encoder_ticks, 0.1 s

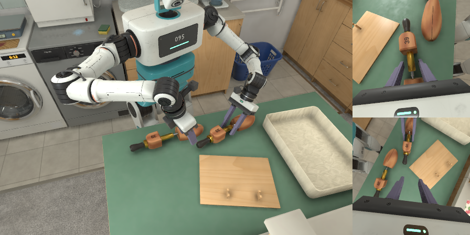R joints 106 54 -94 97 -66 84 -44, 475 -207 1047, 1 32 -95, 100 -4 0, 50. L joints 39 38 -48 106 -106 78 -45, 438 77 844, 4 -53 -85, -100 4 -7, 50. Torso joints 368. Base. Camera 851 -545 1687, -54 41 -74, 60 80 0
3252,2661,984,3148,1291,3008,1545,50,2496,2485,1501,3250,839,2932,1536,50,368,0,0,2048

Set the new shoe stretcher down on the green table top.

3252,2660,984,3148,1292,3009,1545,50,2499,2490,1504,3253,844,2936,1536,51,368,0,0,2048
